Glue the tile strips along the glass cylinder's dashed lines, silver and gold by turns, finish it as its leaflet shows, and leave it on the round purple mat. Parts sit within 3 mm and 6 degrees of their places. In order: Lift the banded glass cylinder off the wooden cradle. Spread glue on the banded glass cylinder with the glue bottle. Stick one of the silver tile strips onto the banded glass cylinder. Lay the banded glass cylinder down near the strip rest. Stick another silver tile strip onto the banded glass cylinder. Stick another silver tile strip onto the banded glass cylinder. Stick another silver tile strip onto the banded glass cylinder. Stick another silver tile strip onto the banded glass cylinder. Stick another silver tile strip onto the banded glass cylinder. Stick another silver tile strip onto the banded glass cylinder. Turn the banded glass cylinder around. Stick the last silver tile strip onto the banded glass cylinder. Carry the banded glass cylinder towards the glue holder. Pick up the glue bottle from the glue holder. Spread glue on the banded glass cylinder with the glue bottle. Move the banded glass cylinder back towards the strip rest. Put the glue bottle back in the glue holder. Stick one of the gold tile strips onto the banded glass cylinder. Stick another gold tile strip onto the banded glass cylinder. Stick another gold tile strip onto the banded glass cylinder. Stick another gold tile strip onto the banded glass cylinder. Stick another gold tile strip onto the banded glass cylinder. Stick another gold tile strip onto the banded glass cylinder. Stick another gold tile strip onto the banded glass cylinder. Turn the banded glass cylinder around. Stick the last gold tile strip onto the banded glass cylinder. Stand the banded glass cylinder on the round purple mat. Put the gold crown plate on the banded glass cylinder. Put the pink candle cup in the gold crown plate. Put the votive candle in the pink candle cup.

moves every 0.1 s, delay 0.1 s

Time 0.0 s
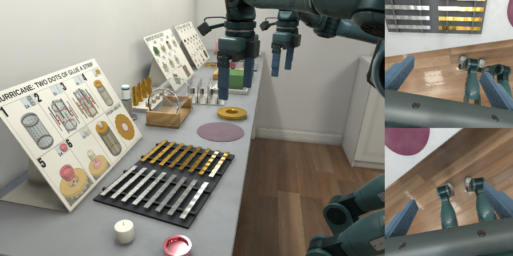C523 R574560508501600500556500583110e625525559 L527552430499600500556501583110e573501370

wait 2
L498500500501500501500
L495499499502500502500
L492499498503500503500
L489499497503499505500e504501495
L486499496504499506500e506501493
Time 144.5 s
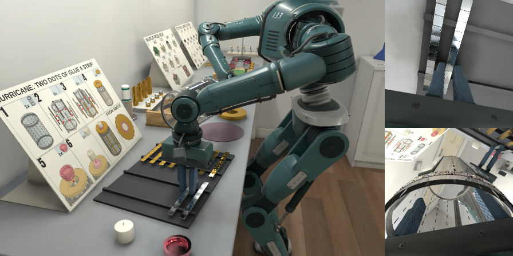C523 R504575473446502416566563459082e515537583 L499609408500600500407500536012e569528405

hold
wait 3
L500487501
L499473503500501500500
L497458508
L495450514500501500500
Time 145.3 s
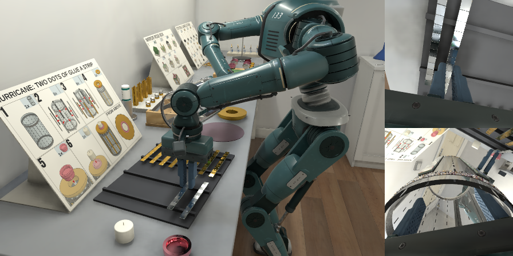C523 R504575473446502416566563459082e515537583 L499603409500600500407500536012e570527405

L493444519500501500500
L493443522500502499500e492489503
L494444525500502499500e489486504
L495445528500502500500e487485504
L500450533500503500500
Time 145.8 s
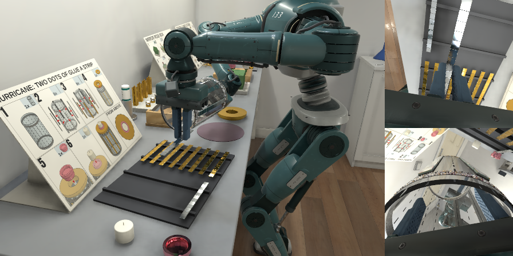C523 R504575473446502416566563459082e515537583 L495574419500600500408500539012e569523405

L506457539500504499500
L512467544500504499500
L517477548500504500500
L522487549500504500500
L525493549500504499500
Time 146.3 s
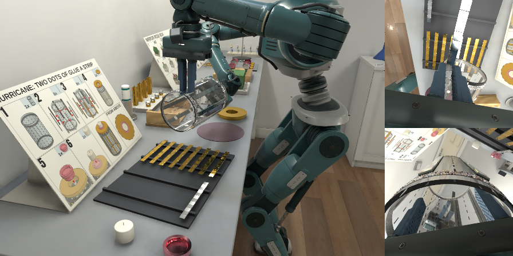C523 R504575473446502416566563459082e515537583 L499554441500600499411500545012e563517407

L526497549500504499500e491489505
L525500547500504500500e489487507
L521500540500504500500e489487507
L516500530e489492506
L509501517501501499500e494496503
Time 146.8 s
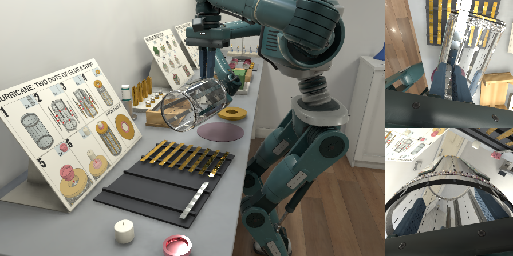C523 R504575473446502416566563459082e515537583 L511552465499600498414501552012e558511410

hold
L500500501
hold
hold
hold
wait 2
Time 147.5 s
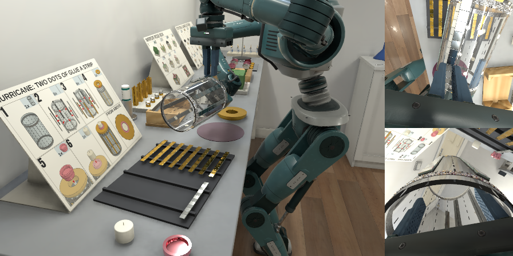C523 R504575473446502416566563459082e515537583 L513552470500600499415501552012e556510411

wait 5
L493503505
L485506509
L482510511500499500500
L482511511
L489512507
